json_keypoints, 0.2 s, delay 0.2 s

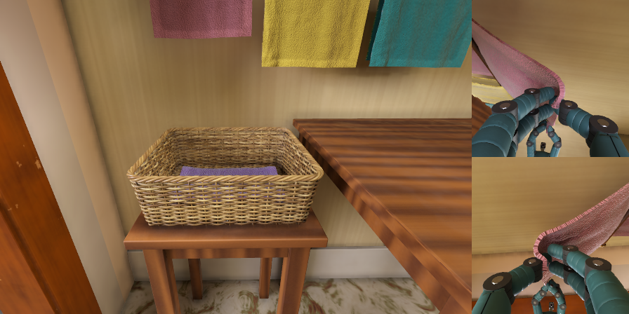R 670 -8 1349, 75 66 -2, -2 -1 -100, 0, tips 0 -7 145, 12 5 147, -12 5 147. L 663 188 1355, 77 -64 -7, 10 0 100, 0, tips 0 7 145, 12 -3 148, -12 -3 147. Base. Head 0 24. Camera 190 0 956, 91 0 -41, 0 -100 0
{"right": {"points": [579.4, -87.2, 1351.8, 669.7, -7.9, 1358.9, 669.3, -8.2, 1338.9], "thumb": [0.0, -6.9, 145.5], "index": [11.5, 5.0, 147.4], "middle": [-11.5, 5.1, 146.8]}, "left": {"points": [571.0, 264.5, 1364.0, 664.2, 188.3, 1365.0, 662.2, 188.3, 1345.1], "thumb": [0.0, 7.1, 145.5], "index": [11.5, -3.3, 147.6], "middle": [-11.5, -3.2, 146.6]}, "base": [0.0, 0.0, 0.000], "head": [0.002, 0.419]}

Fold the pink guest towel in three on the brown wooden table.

{"right": {"points": [574.5, -87.9, 1397.7, 665.2, -9.4, 1407.5, 665.5, -9.7, 1387.6], "thumb": [0.0, 18.9, 129.9], "index": [11.5, -16.6, 135.9], "middle": [-11.5, -13.7, 136.6]}, "left": {"points": [565.7, 263.8, 1405.8, 658.6, 187.5, 1412.6, 657.9, 187.4, 1392.6], "thumb": [0.0, -18.6, 129.8], "index": [11.5, 19.6, 135.1], "middle": [-11.5, 16.4, 135.6]}, "base": [0.1, -0.1, 0.000]}
